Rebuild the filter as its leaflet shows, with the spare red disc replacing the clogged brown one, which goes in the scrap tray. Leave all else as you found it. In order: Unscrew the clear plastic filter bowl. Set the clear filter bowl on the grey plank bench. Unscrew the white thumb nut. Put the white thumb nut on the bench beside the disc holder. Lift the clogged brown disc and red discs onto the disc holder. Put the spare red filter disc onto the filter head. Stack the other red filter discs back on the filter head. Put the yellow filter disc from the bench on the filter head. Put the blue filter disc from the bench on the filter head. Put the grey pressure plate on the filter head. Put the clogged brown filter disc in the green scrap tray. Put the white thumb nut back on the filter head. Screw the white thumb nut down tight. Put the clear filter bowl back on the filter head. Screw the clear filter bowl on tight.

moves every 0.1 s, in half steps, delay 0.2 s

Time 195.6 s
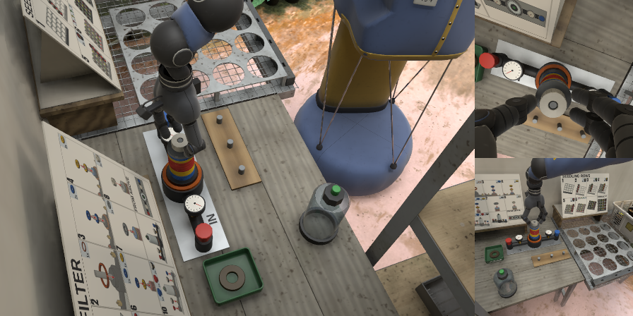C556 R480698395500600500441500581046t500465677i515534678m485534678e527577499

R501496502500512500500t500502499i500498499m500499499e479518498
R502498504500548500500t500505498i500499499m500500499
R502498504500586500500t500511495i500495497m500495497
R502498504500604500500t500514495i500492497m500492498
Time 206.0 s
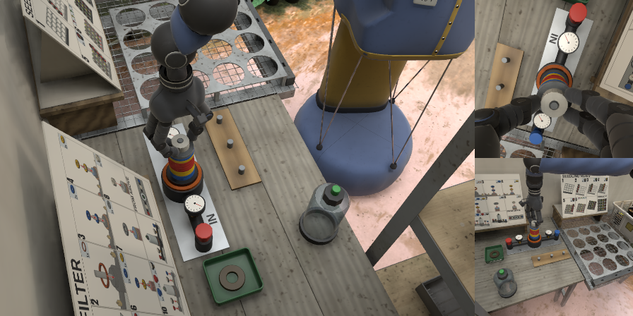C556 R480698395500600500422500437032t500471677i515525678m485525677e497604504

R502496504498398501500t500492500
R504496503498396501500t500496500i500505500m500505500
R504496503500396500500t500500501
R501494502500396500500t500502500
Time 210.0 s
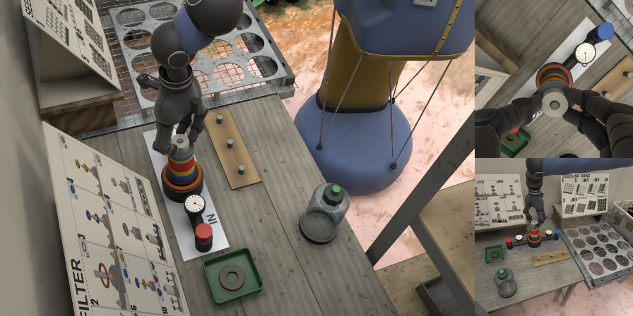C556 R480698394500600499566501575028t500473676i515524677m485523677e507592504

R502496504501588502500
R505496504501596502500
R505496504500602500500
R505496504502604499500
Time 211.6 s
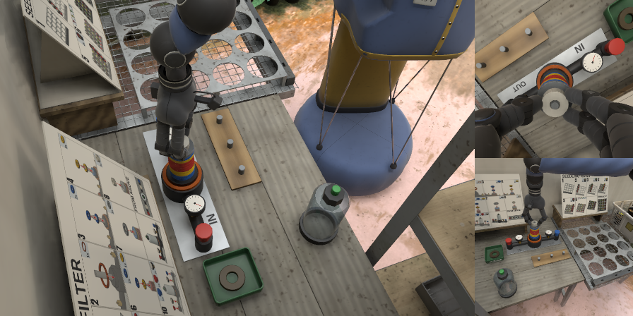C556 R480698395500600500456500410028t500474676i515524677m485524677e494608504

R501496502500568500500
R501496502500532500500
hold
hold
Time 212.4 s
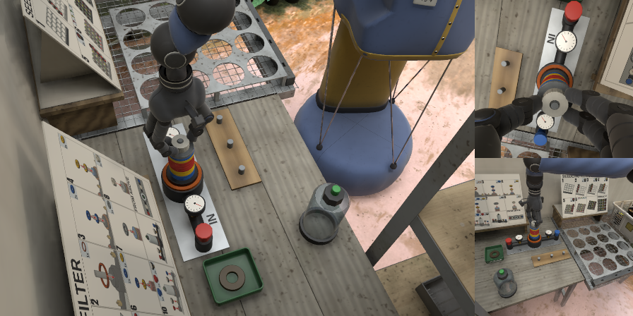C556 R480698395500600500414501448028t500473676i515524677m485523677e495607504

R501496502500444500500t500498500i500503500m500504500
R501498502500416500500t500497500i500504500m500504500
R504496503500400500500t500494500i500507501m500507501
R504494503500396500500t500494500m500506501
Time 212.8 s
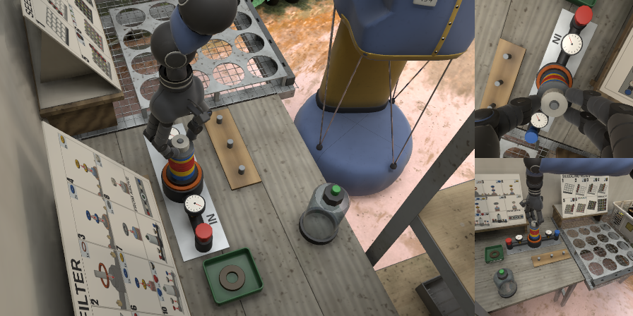C556 R480698394500600500434500425034t500470676i515526677m485526677e497603504

R502494504498396501500t500496500i500505501m500505501
R501496502497396499500t500499500
R501496502499396498500
R503496501500396500500
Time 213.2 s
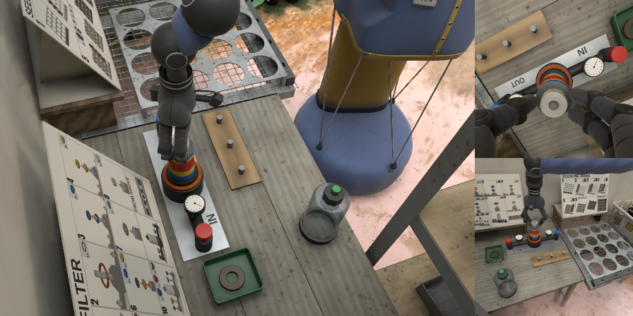C556 R480698395500600500503500400046t500464677i515533678m485533678e502598504

R504496503498394501500
R502496504498392501500
R502494504500392500500
R501496502500392500500
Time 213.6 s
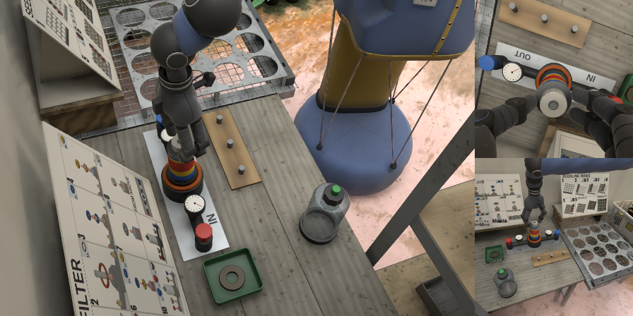C556 R480698394500600500573500431046t500464677i515534678m485533678e508591503

R503496501498390501500
R502496504498390501500
R502494504500390500500
R501496502499390498500
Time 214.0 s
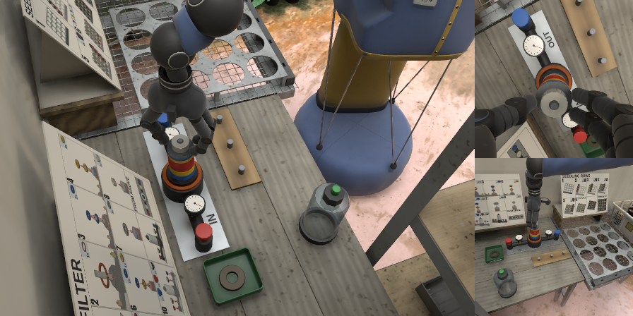C556 R480698394500600500600500504046t500464677i515534678m485533678e516584501

R503496501497394499500e540476482
R502496504497398499500
R503494505498402501500e522490486
R502496504498404501500e501502493
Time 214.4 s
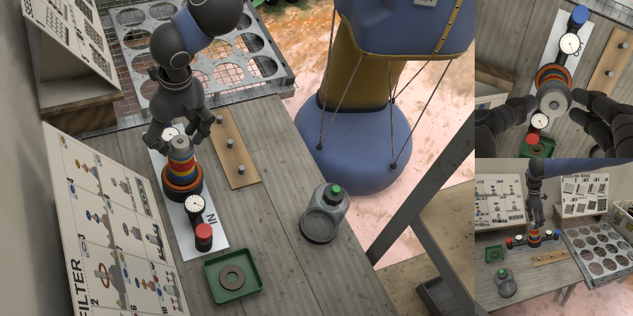C556 R480698394500600500567499574046t500464677i515534678m485533678e526578498

R501496502497404499500e493508495
R501496502499404498500e492508493
R503496501500406500500e494508492
R503494501498406501500e494508492
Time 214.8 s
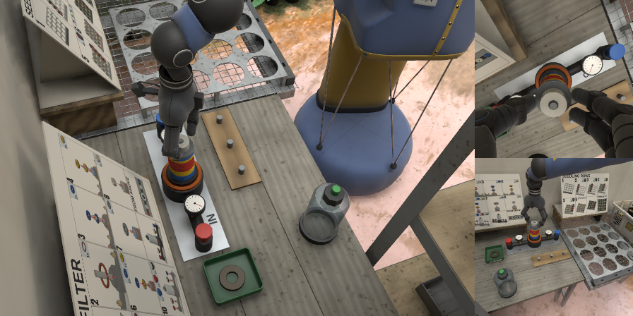C556 R480698395500600500501500600046t500464677i515534678m485533678e527577498

R502496504498406501500e495508494
R502496504500404500500e495508491
R504496503500404500500e495510489
R503496501500406500500e495510491
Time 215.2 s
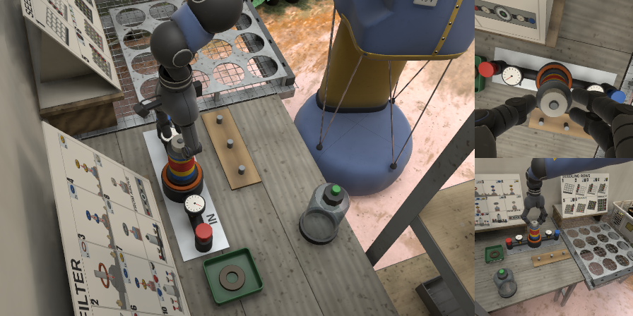C556 R480698395500600500437500577046t500464677i515534678m485533678e527577499

R501496502500406500500e495508491
R501494502500408500500e495508491
R502496504500436500500
hold
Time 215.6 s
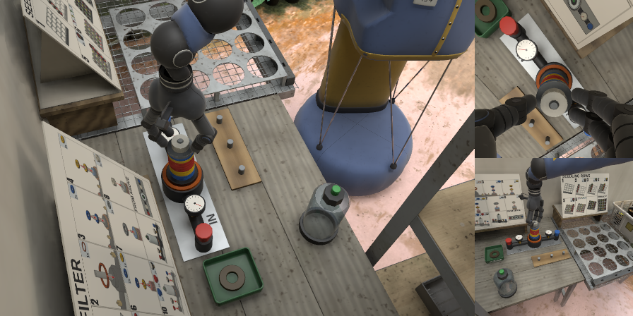C556 R480698394500600500402500519046t500464677i515534678m485533678e527577498

hold
R503496501
Rt500502500i500497500m500497500
Rt500511500i500488500m500489500e482514496
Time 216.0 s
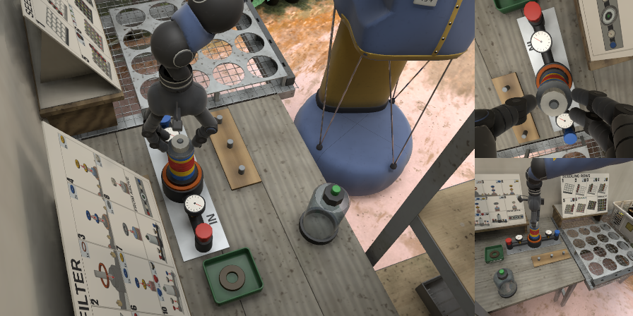C556 R480698394500600500400500499046t500464677i515534678m485533678e528577498

R503496501500504500500t500512500i500487500m500488500
R501496502500506500500t500512500i500493500m500489500e479518498
R501496502500508500500t500499500i500499500e477520498
R501498502500540500500t500508496i500493497m500494497e467526501
R501498502500580500500t500518493i500485495m500487495
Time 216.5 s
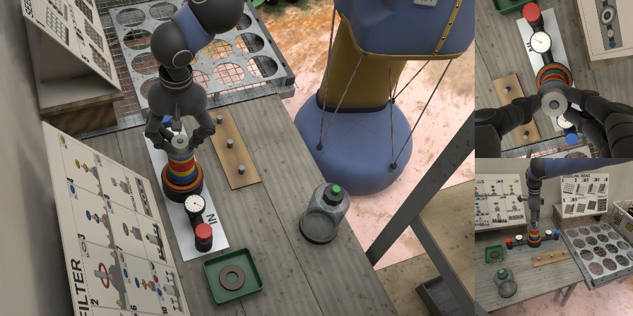C556 R480698394500600500400500502029t500472678i515525679m485524679e524579499

R503498501500602500500t500524491i500483494m500484494
R501496502501608502500t500527489i500481493m500481493
R501496502501610502500t500527489i500481493
R501496502500610500500
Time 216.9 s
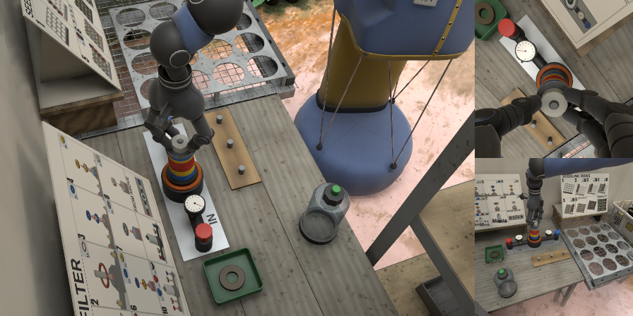C556 R480698394500600500417500556027t500473676i515522678m485523678e516584502

R502496504500610500500e454546499
R502496504500608500500
R502496504500602500500e473532491
R502496504502594499500
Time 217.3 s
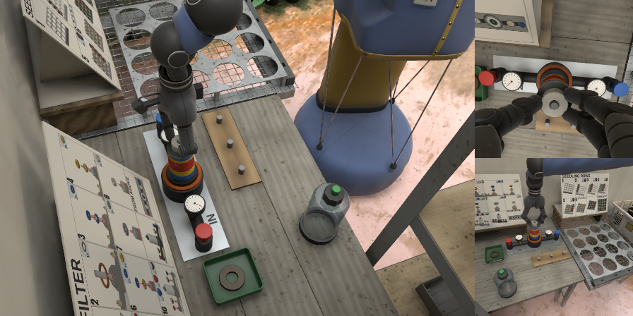C556 R480698394500600500483500598026t500473676i515522678m485522678e507592504

R502496504502590499500
R502496504501596502500
R502496504501600502500
R502496504500602500500
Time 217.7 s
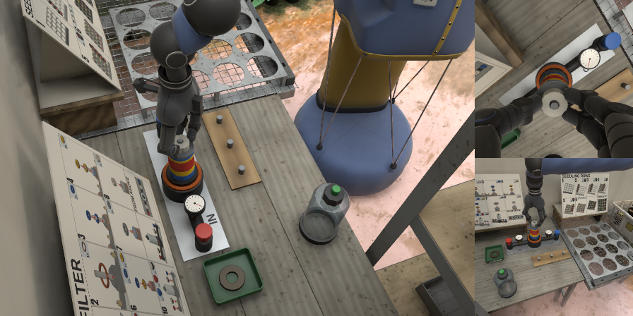C556 R480698394500600500550500586026t500473676i515522678m485522678e502597504

R502496504500604500500
R502496504500604500500
R504496503500602500500
R504496503500600500500
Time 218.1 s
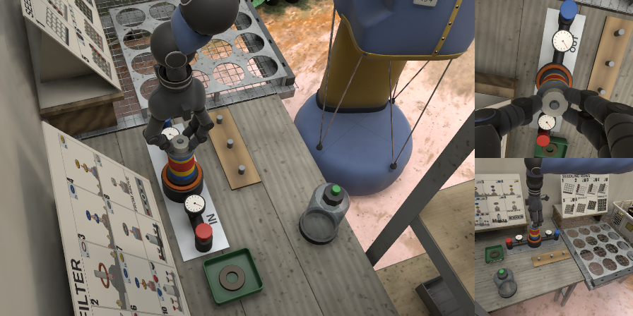C556 R480698394500600500596500528026t500473676i515522678m485522678e498603504

R504496503502600499500
R504496503502596499500
R504494503500590500500e496512488
R504494503500586500500e507494492
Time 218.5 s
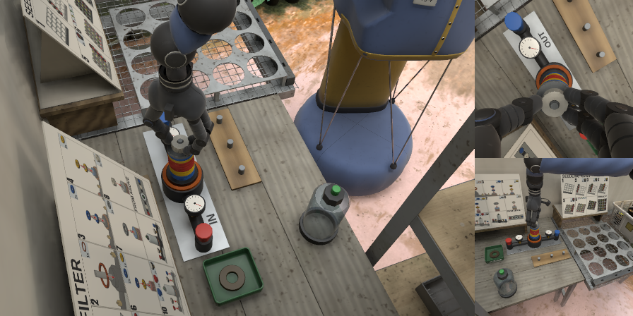C556 R480698394500600500590500456026t500473676i515522678m485523678e495607504

R504496503500586500500
R503496501501588502500
R500496500500588500500m500480492e502504490
R497496499500588500500e509494491
